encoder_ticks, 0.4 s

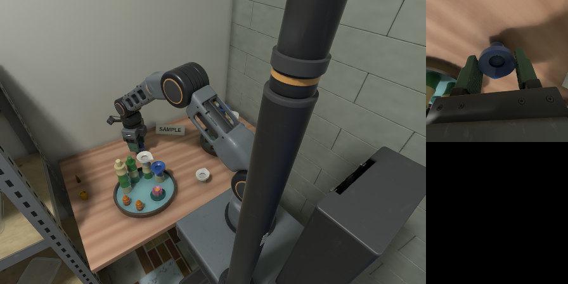R joints -15 47 81 -1 52 -30, 585 137 57, 1 -1 -100, 71 -70 1, 50. Torso joints 518. Base. Camera -175 357 704, 59 -48 -65, -61 -79 4
1880,2578,2968,2042,2641,1706,50,518,0,0,2048

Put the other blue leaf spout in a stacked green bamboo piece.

1853,2457,3024,2043,2705,1581,41,518,0,0,2048
